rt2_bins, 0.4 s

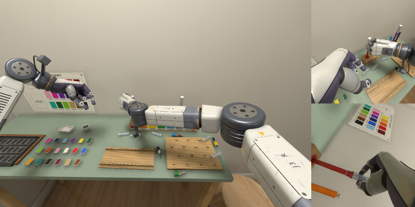R 728 132 184, 93 -18 -31, 21 98 6, 4, tips 15 33 124, 18 59 125, 7 45 63, -10 43 56, -22 42 51. L 585 280 262, -26 -57 -78, -95 31 8, 13, tips 15 -27 124, 15 -66 126, 6 -43 74, -10 -40 66, -21 -39 60. Base. Camera 139 1 557, 84 1 -55, 1 -100 0

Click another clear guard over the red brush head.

0 125 127 128 128 128 128 255 128 128 128 128 128 128 128 128 128 128 128 128 128 128 128 128 128 128 128 128 128 220 128 128 128 128 128 128 128 128 128 128 128 128 128 128 128 128 128 128
